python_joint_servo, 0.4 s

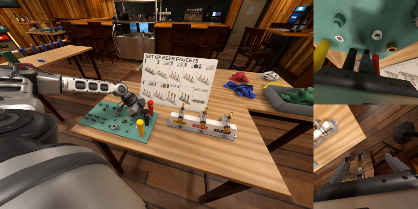R joints 119 61 -89 107 112 -110 50, 377 -282 310, 0 0 -100, 0 -100 0, 110. L joints 64 83 -90 108 114 -41 120, 395 298 27, 26 -56 -79, 91 42 0, 0. Torso joints 461. Base. Head 34 42. Camera 109 47 461, 61 42 -67, 57 -82 0
right.servo_j([2.072, 1.071, -1.555, 1.870, 1.953, -1.927, 0.871])
right.gripper.move(0.110)
left.servo_j([1.110, 1.453, -1.565, 1.883, 1.988, -0.713, 2.090])
left.gripper.move(0.000)
torso.move(0.461)
base.move(0.000, 0.000, 0.000)
head.move(0.602, 0.735)

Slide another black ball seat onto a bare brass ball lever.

left.servo_j([1.094, 1.490, -1.560, 1.871, 2.040, -0.726, 2.015])
head.move(0.600, 0.733)
